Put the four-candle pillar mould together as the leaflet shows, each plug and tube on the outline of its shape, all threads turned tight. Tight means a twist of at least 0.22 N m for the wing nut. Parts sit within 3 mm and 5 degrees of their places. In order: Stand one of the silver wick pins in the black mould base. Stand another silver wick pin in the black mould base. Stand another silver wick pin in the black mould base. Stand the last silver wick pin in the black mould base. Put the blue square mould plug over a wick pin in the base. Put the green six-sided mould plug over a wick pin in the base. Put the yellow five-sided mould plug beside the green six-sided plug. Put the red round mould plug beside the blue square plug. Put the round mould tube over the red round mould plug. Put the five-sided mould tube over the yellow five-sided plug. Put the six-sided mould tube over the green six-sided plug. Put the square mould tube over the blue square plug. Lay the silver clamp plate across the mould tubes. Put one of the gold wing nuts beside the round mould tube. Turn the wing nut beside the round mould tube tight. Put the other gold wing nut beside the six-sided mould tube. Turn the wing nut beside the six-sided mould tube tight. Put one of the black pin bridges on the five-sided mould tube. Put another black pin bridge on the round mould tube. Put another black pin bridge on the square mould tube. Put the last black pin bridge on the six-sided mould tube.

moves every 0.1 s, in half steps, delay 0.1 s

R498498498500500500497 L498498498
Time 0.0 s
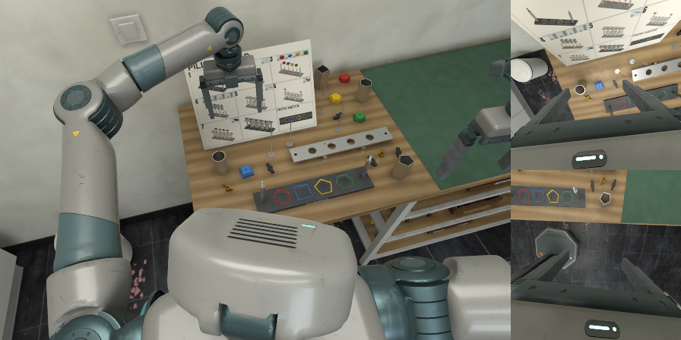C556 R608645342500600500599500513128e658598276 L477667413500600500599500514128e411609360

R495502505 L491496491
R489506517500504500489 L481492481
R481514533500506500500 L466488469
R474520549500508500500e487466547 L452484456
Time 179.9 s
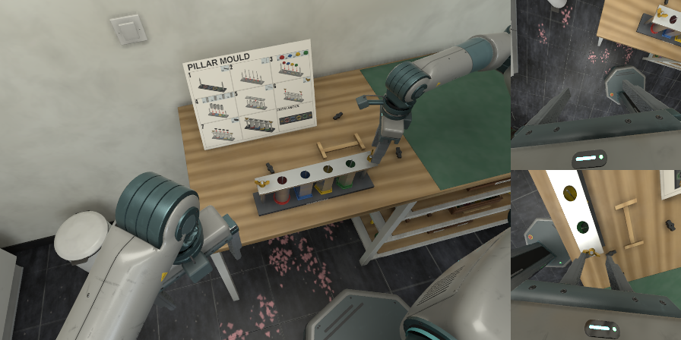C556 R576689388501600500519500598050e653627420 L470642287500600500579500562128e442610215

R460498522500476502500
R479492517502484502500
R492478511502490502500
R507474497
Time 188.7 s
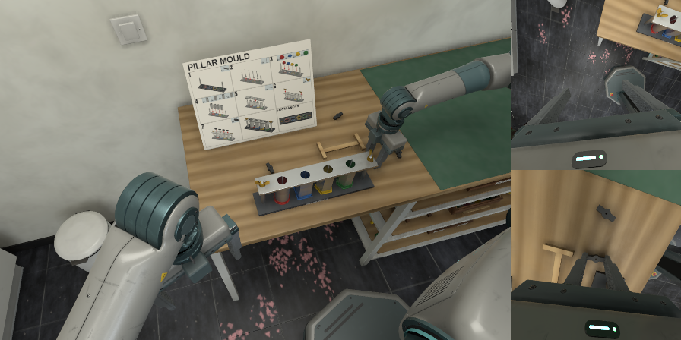C556 R587719402500600500537500407041e669639416 L470642287500600500579500562128e442610216

R502484498500498500500
R500464498
R494428497500494500500
R489394492500490500500
R481368489500482500500
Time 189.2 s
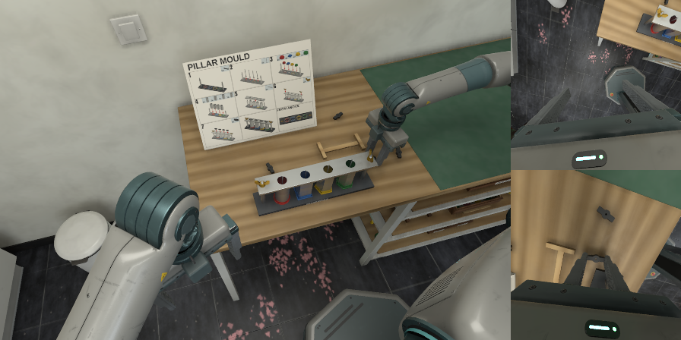C556 R586712402500600500539500408041e669635416 L470642287500600500579500562128e442610216

R474354484500474500500e466432509
R463352476500464500500e452426511
R450362470500452500500e433426512
R435398462500438498500
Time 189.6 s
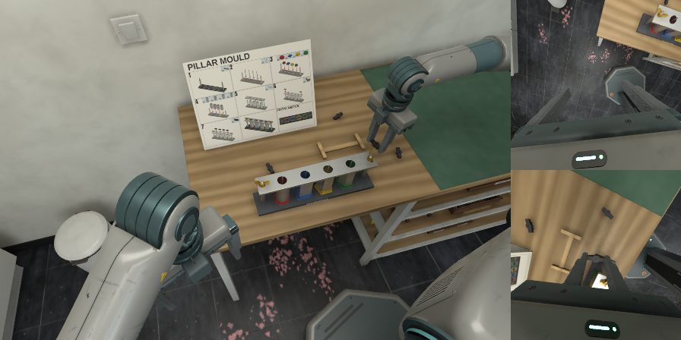C556 R582692400499600501550501413041e666627417 L470642287500600500579500562128e442610216

R422434456500426498500
R416470451498418500500
R413486448498416500500
R413496448500414500500
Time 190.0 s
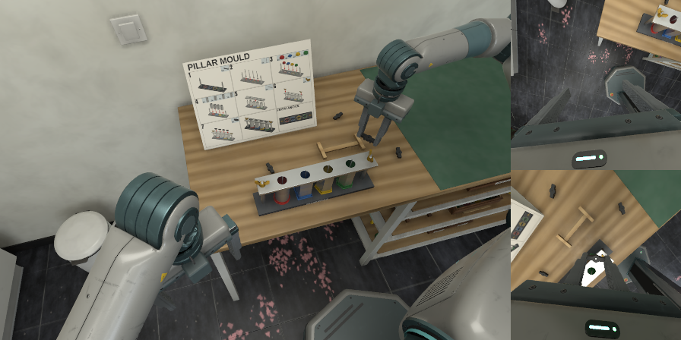C556 R569679392500600500583500444041e646619420 L470642287500600500579500562128e442610216

R413498448500414502500e392498502
R415500450500418502500
R418502453500422502500
R429510459500432502500
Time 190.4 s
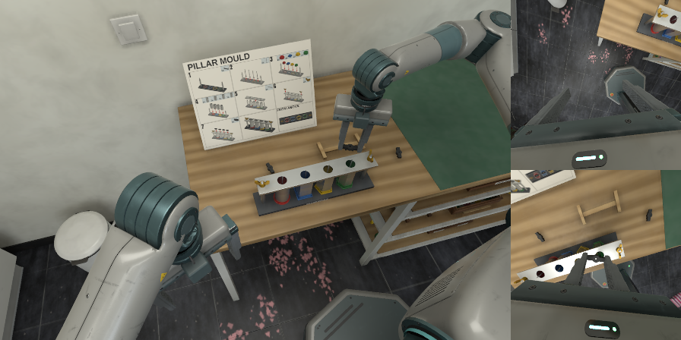C556 R554678384500600500599500489041e628619420 L470642287500600500579500562128e442610216

R443516465500444502500
R461520476500460502500
R474518484500472500500
R487514490
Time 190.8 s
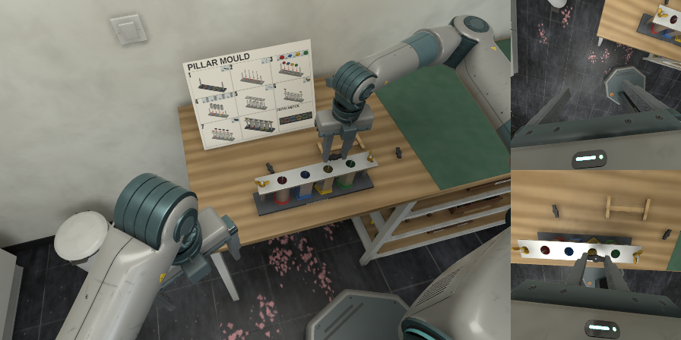C556 R545681379500600500598500518041e620621419 L469642287500600500579500562128e442610216

hold
R500502498500498502500
hold
hold
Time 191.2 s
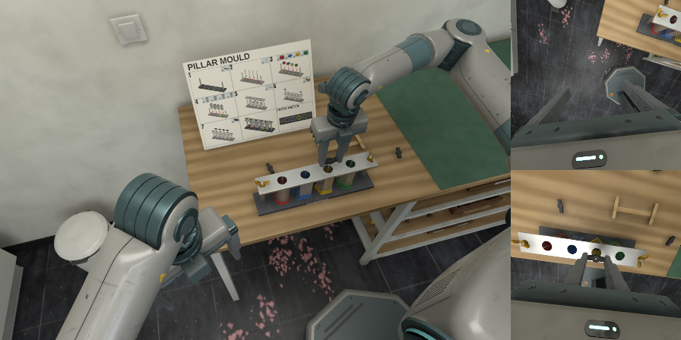C556 R543683377500600500597500524041e617622419 L469642287500600500579500562128e442610215

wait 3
R504498501
hold
hold
R506510501
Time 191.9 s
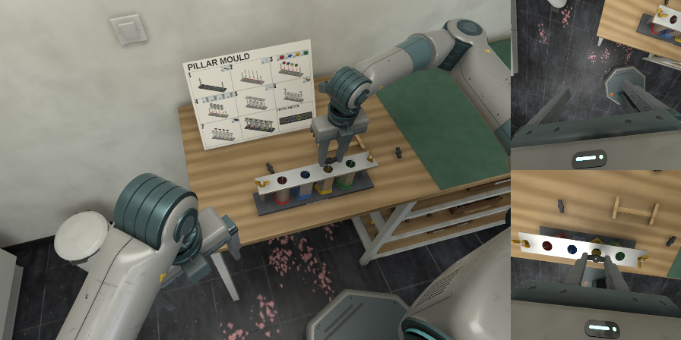C556 R543683378499600500597501524041e618622419 L469642287500600500579500562128e442610215

R506524501500502498500
R506540501
R504546499
R504542499
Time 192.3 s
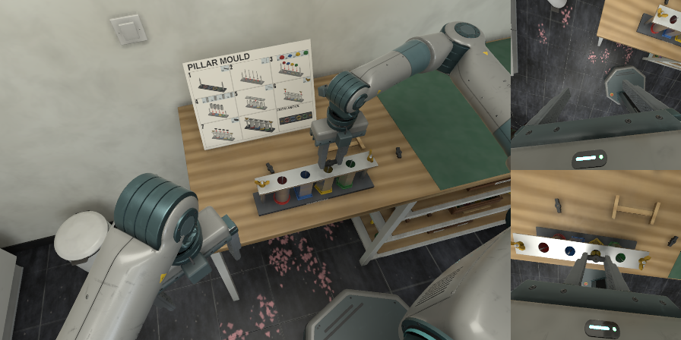C556 R544687378500600500597500523041e618624419 L470642287500600500579500562128e442610215

R504530499
R504518499
hold
R502502500
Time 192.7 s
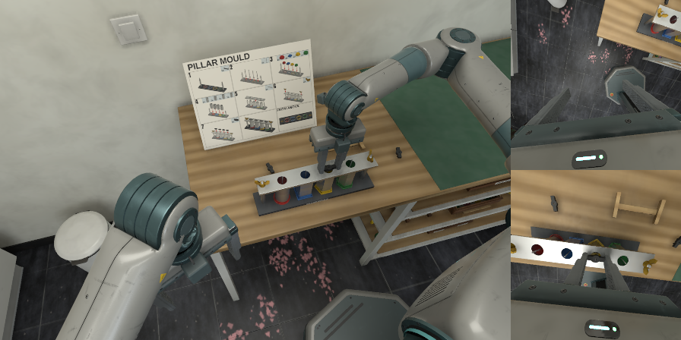C556 R544692378501600500597499523041e618628419 L470642287500600500579500562128e442610215

hold
hold
R502498500500500500515
hold
hold
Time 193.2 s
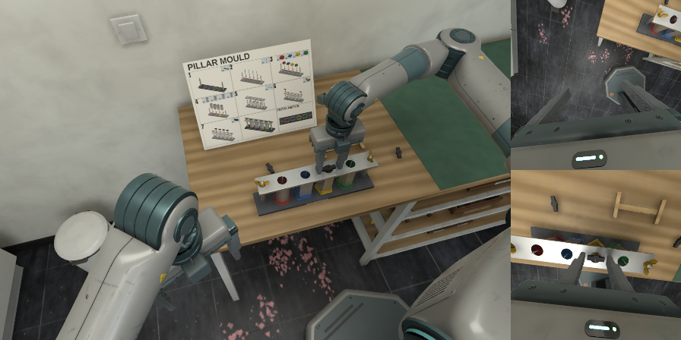C556 R544692378501600500597500523056e618628419 L469642287500600500579500562128e442610215

hold
R502490500
R500474500
R485452508502496500497
R456434522500492500500e467458491
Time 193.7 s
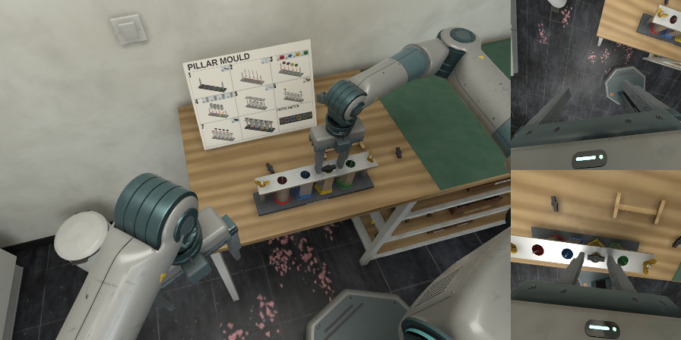C556 R543690378500600500597500524055e617626419 L470642287500600500579500562128e442610215

R424450537500488500496
R395490551500484500500
R384540557500482500496
R384578559502480502500
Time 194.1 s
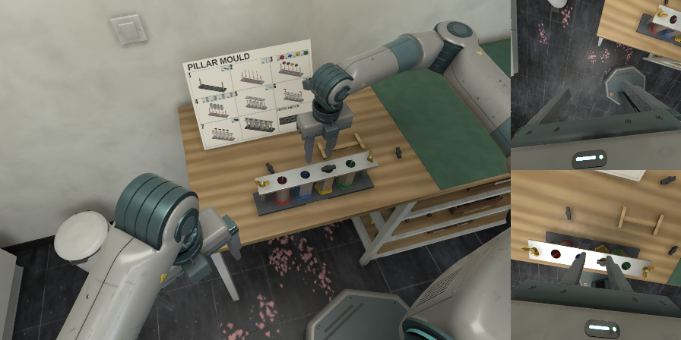C556 R530684384501600500595499530045e606624416 L470642287500600500579500562128e442610215

R390600556502482502497
R397608551502482502500
R410604545502484502500
R426594537502488502500
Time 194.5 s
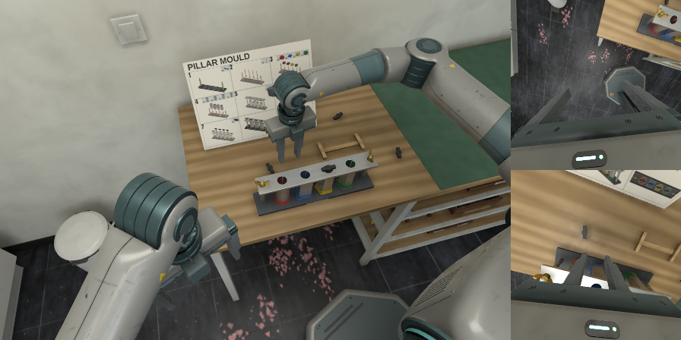C556 R514697392501600499592499539042e596631412 L469642287500600500579500562128e442610216

R445576528502492502500
R465554519502494502500
R480534511
hold
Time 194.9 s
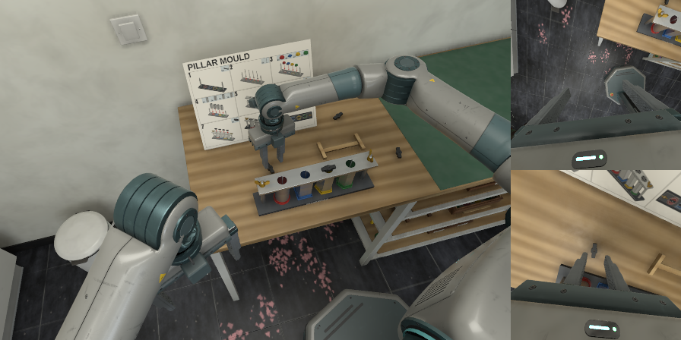C556 R502711397501600499589499545042e586639407 L469642287500600500579500562128e442610215

R498506502
hold
hold
hold
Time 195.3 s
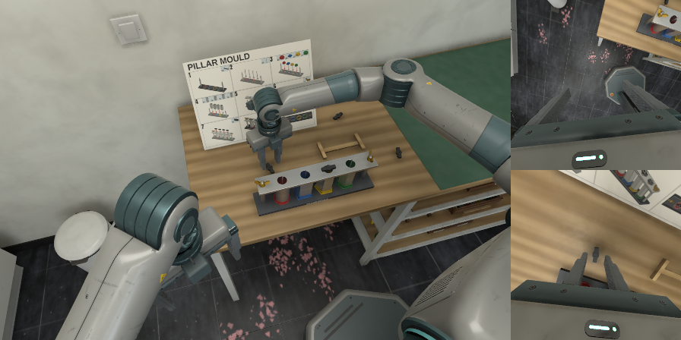C556 R501713398500600500589500545042e586640407 L470642287500600500579500562128e442610215

R502514498
R502528498
R502536498
R502532500
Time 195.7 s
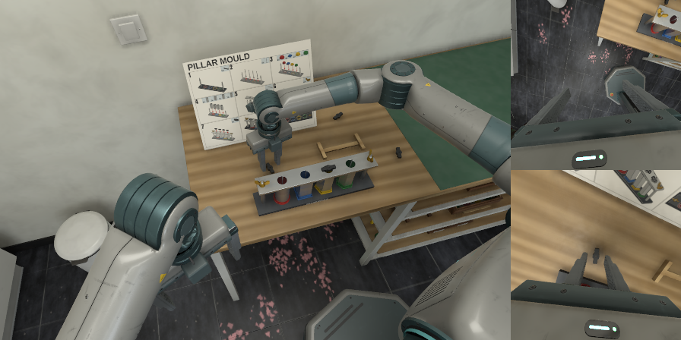C556 R501717398500600500589500545042e586642406 L470642287500600500579500562128e442610215

R502520500
R502510498502498502500
hold
hold
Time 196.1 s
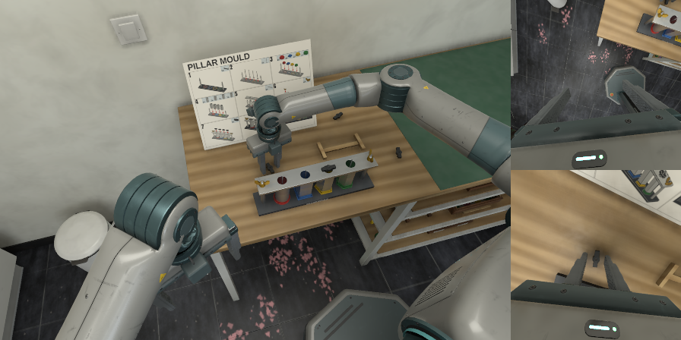C556 R501719398500600500589500545042e586643406 L469642287500600500579500562128e442610215

R504498501500500500500
R504498501500500500460
R502498500500500500460
R502498498500500500475
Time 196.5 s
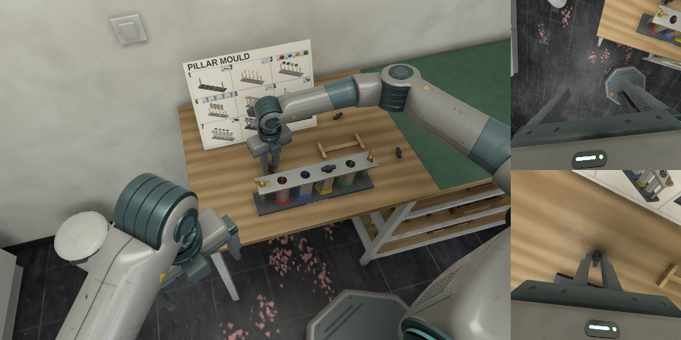C556 R501720398500600500589500546017e586644406 L469642287500600500579500562128e442610215

hold
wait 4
R503480496500506500500
R505460493500516500500
R509428481500536500500
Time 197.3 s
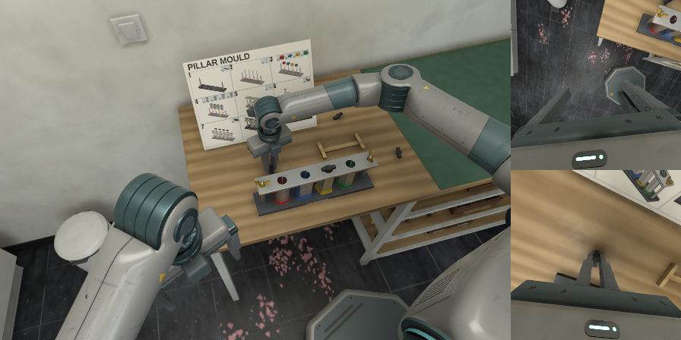C556 R501718397500600500590500544016e586642406 L469642287500600500579500562128e442610215

R513406468500558500500
R515394458500576500500
R515394452500586500500
R516396450500590500500
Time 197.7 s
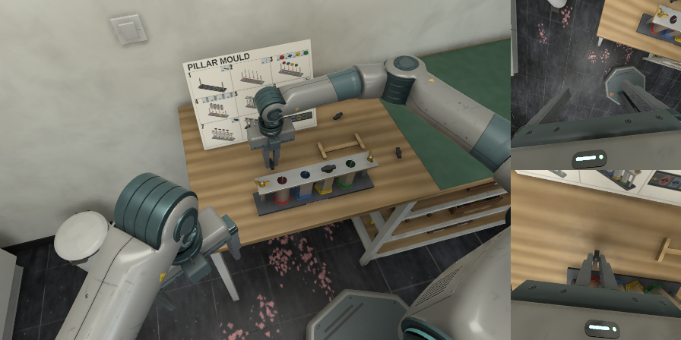C556 R503704392500600501599500513016e587634408 L470642287500600500579500562128e442610215

R518402450500592500500e494440497
R518418448498592500500
R518432448500592500500
R518448448500592500500
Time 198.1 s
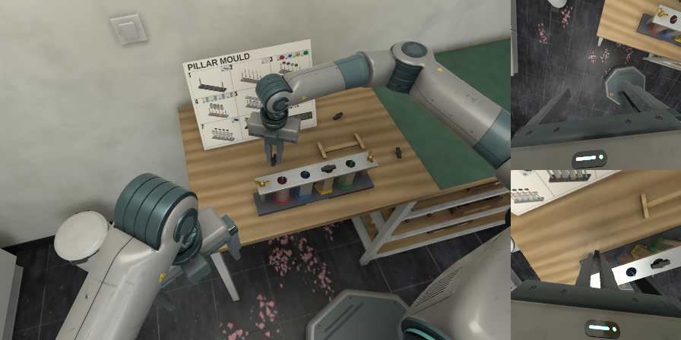C556 R505689384500600501592500462016e587625407 L469642287500600500579500562128e442610216

R518460448500592500500
R516472450500592500500
R515482452498588500500
R515490456498578500500
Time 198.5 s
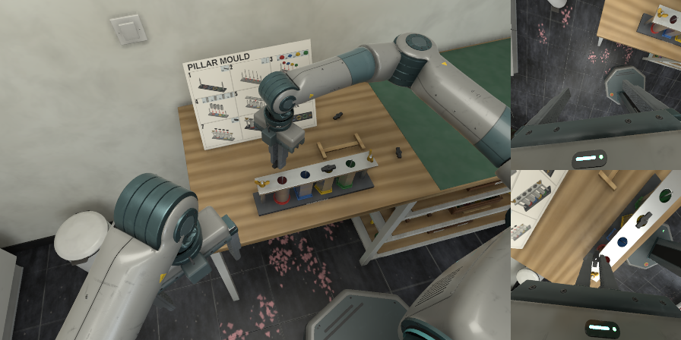C556 R507683377500600501566500425016e586622407 L469642287500600500579500562128e442610216

R514498464500564500500
R510502473500548500500
R509504481500532500500
hold
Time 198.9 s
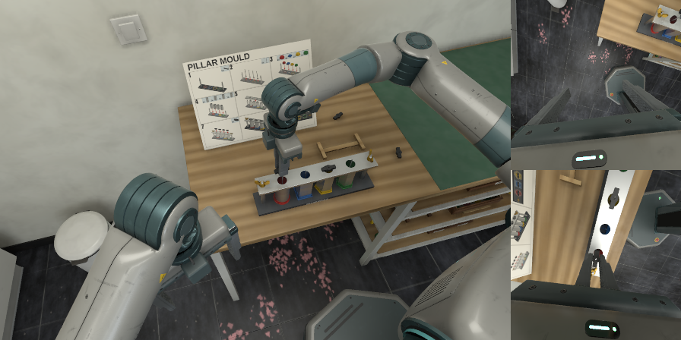C556 R509682370501600501532500405016e585621406 L469642287500600500579500562128e442610216

R505500495500508500500
hold
hold
hold
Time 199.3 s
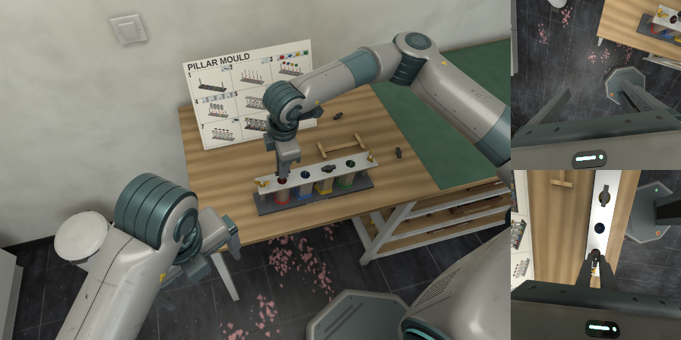C556 R509683369501600500524500403016e585621406 L469642287500600500579500562128e442610216

R502512500
R502526500500502502500
R502540500
R502544500
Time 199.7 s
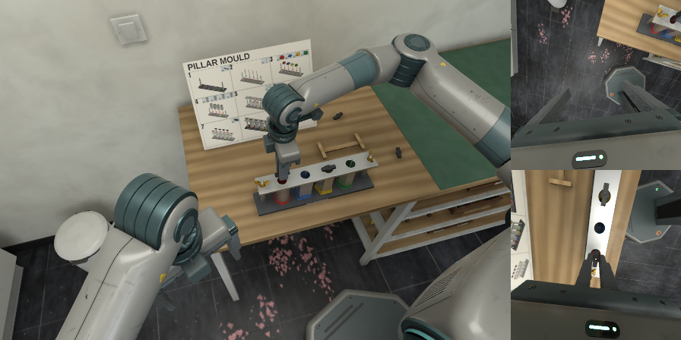C556 R509686369501600500524500403016e585623406 L469642287500600500579500562128e442610216

R504540501
R504532499
hold
hold
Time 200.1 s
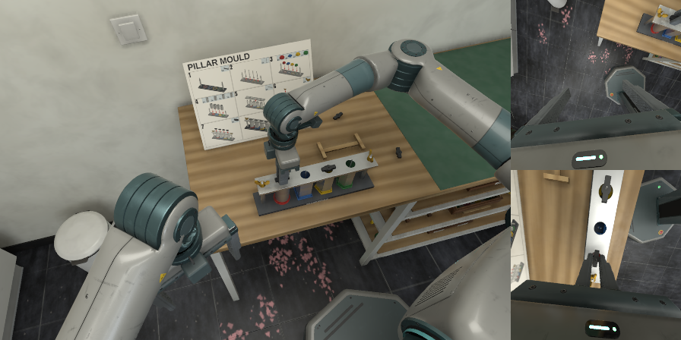C556 R509692369500600500523500403016e585626407 L469642287500600500579500562128e442610216

hold
hold
R502500500500500500516
hold
hold
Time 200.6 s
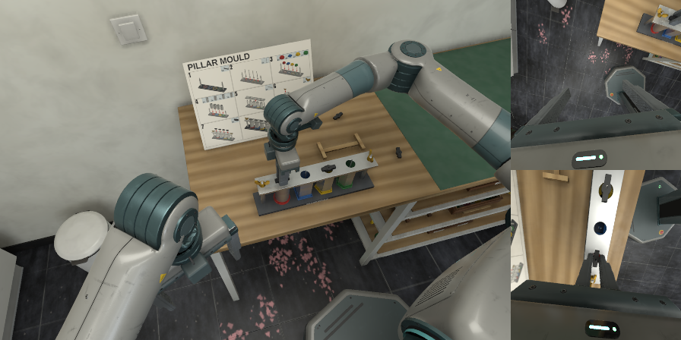C556 R509692369500600500523500403018e585627407 L469642287500600500579500562128e442610216

hold
R504494499
R504480499
R506462503
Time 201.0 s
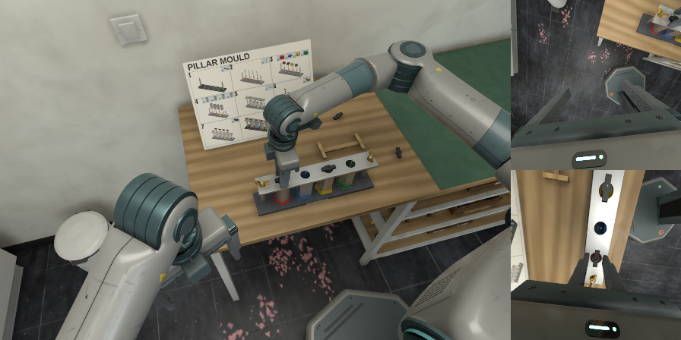C556 R509692369501600500524500403032e585626407 L469642287500600500579500562128e442610216

R515432519500498500500
R528412539500494500500
R552426573500490500500
R573458602500486500503
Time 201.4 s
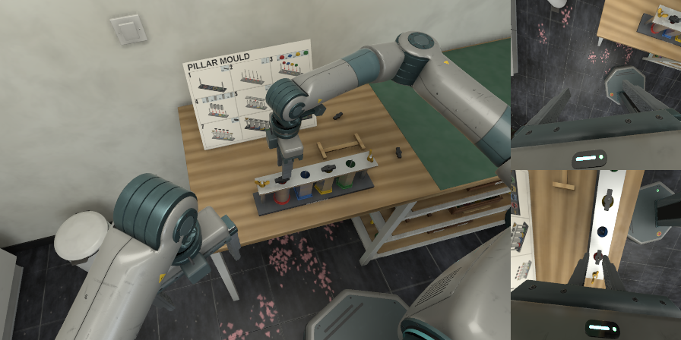C556 R513680375500600500526500403032e590620409 L469642287500600500579500562128e442610216

R588498623498482500500
R593524630500480500500
R593542630500480500500
R592550627500480500500
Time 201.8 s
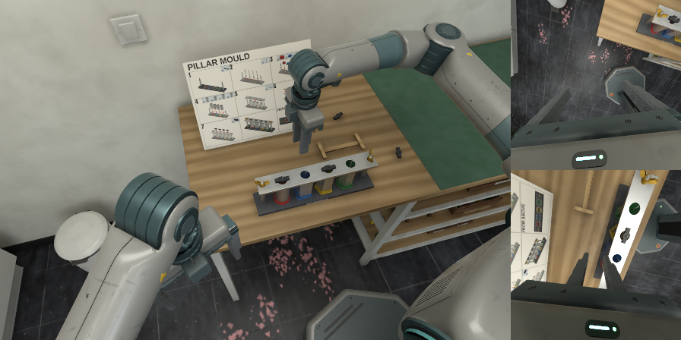C556 R525681393500600500535500406035e604622415 L470642287500600500579500562128e442610216

R590554627500480500500
R590556627500482500503e601528517
R592554627502482500500e593528512
R592554627502482500500e586528509 Le499500504
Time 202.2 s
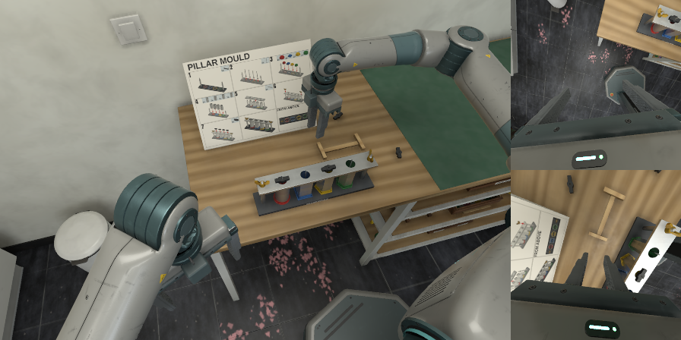C556 R539690414500600499545499411038e622627420 L470642287500600500579500562128e442610215

R592554627502480500500e580530504
R590554627500480500500
R588558623500482500500
R583558616500482500500
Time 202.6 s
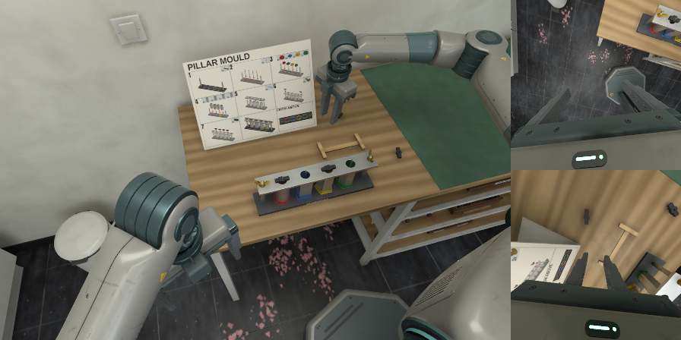C556 R555701438500600499556499417038e639633421 L470642287500600500579500562128e442610215

R570558598502486500500
R555556575502488500500
R537548548
R522536528
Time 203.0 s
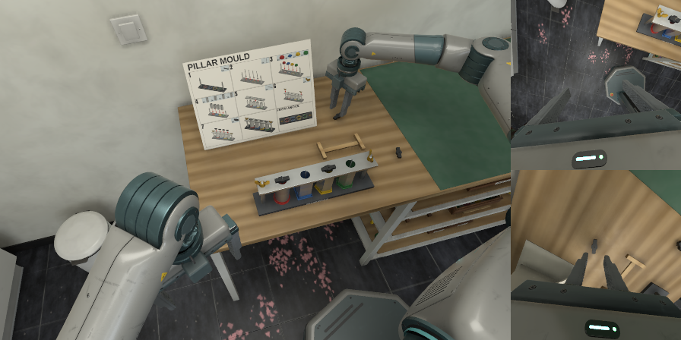C556 R565710452500600499562499421038e644638421 L470642287500600500579500562128e442610215

R510522512502498500500
hold
R502502500
hold
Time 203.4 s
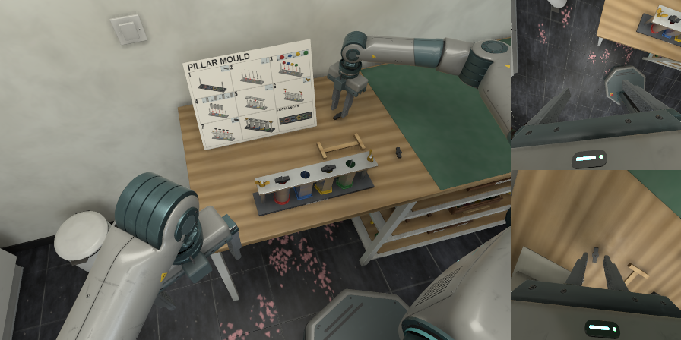C556 R566713454500600500562500422038e645639421 L470642287500600500579500562128e442610215

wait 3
R500496498
hold
hold
R500498498
hold
hold
R502514498
R502528500500498498500
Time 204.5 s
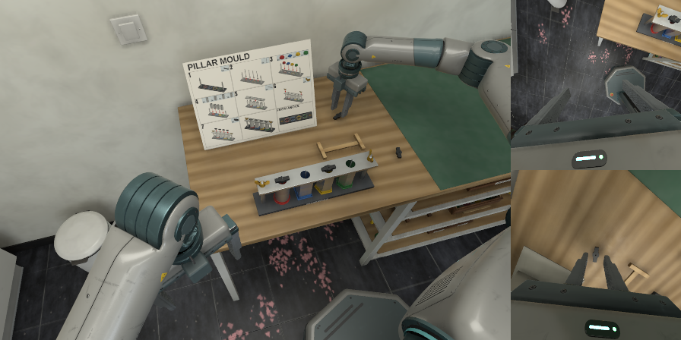C556 R566713454500600500562500422038e644639421 L470642287500600500579500562128e442610215

R502536500
R500532500
R500522498502500500500
R502510498
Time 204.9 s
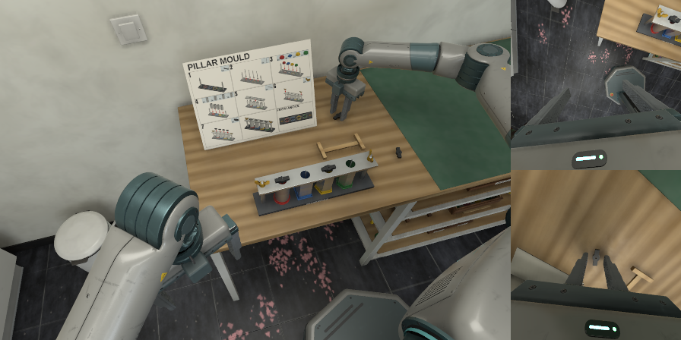C556 R566719454501600500563499422038e643642420 L470642287500600500579500562128e442610215

hold
hold
hold
R502498498500500500462
hold
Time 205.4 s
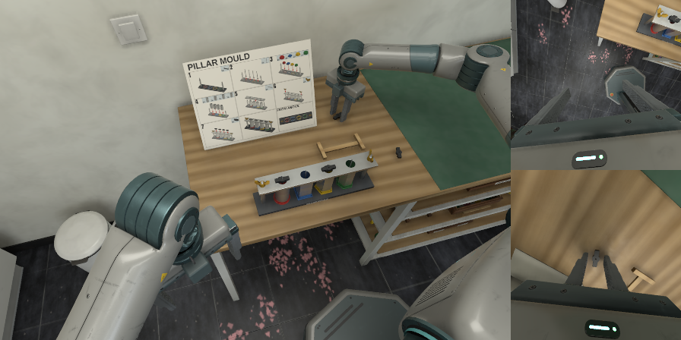C556 R566720454500600500563500422038e644642420 L470642287500600500579500562128e442610215

hold
hold
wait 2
R497486491
R491472480500502500500
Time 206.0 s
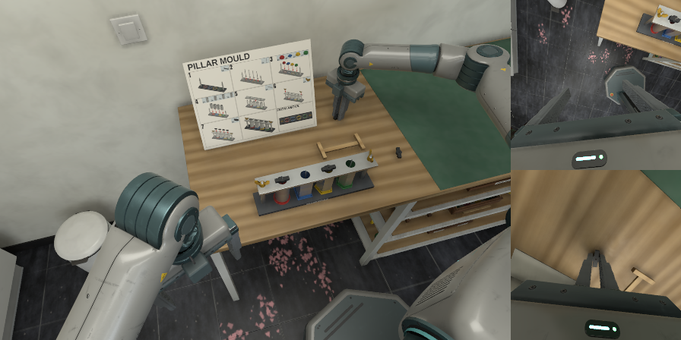C556 R566720454501600500563500422016e644642420 L470642287500600500579500562128e442610215

R478452456500506500500
R466438430500512500500
R452434402500516500500e479470503
R445436384500518500500e467472503
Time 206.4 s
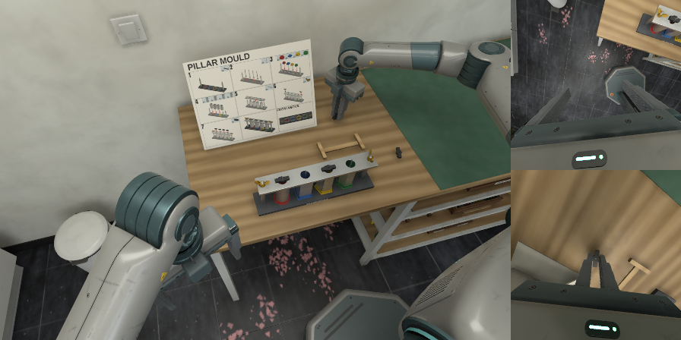C556 R562712446500600501559500420016e643638421 L470642287500600500579500562128e442610215

R440440374498518500500e459474502
R439442371498520500500e447472502
R437442369498520500500e439474499
R439444369498520500500 Le499504508
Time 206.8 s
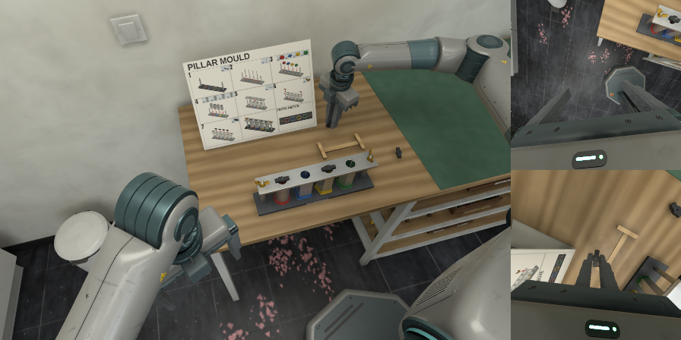C556 R552702426500600501550501414016e635633421 L470642287500600500579500562128e442610215

R437440369498520500500
R439444369498520500500
R437442371500520500500e411464488
R439442369500520500500
